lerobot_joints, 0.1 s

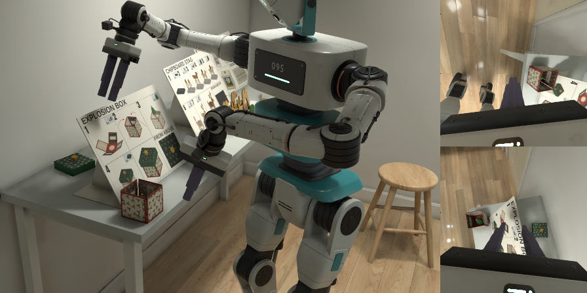R joints 94 73 -69 108 -94 92 29, 495 -371 311, 41 3 -91, 10 -100 1, 45. L joints 80 30 -87 103 81 -67 -68, 457 6 122, 10 -36 -93, 61 -71 35, 0. Torso joints 392. Base. Camera 1179 1036 802, -58 -72 -39, -79 62 3
{"right_j1.pos": 93.6, "right_j2.pos": 72.7, "right_j3.pos": -69.4, "right_j4.pos": 108.3, "right_j5.pos": -93.9, "right_j6.pos": 92.0, "right_j7.pos": 29.0, "right_grip.pos": 36, "left_j1.pos": 79.6, "left_j2.pos": 30.4, "left_j3.pos": -87.3, "left_j4.pos": 103.4, "left_j5.pos": 81.2, "left_j6.pos": -67.3, "left_j7.pos": -68.4, "left_grip.pos": 0, "t1.pos": 392.0, "forward.pos": 0.0, "left.pos": 0.0, "turn_left.pos": 0.0}

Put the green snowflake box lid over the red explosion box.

{"right_j1.pos": 93.3, "right_j2.pos": 75.3, "right_j3.pos": -69.6, "right_j4.pos": 102.5, "right_j5.pos": -95.2, "right_j6.pos": 90.9, "right_j7.pos": 25.3, "right_grip.pos": 36, "left_j1.pos": 79.7, "left_j2.pos": 30.3, "left_j3.pos": -87.3, "left_j4.pos": 103.4, "left_j5.pos": 81.3, "left_j6.pos": -67.4, "left_j7.pos": -68.3, "left_grip.pos": 0, "t1.pos": 390.7, "forward.pos": 0.0, "left.pos": 0.0, "turn_left.pos": 0.0}
